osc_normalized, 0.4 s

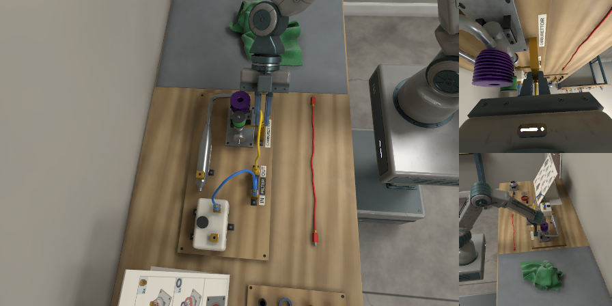R 512 134 105, 1 72 -69, -100 1 0, 10. Camera 528 467 759, 8 -35 -93, -100 -7 -6

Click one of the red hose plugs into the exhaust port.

[-0.005, -0.009, 0.014, 0.000, 0.000, -0.001, 0.52]
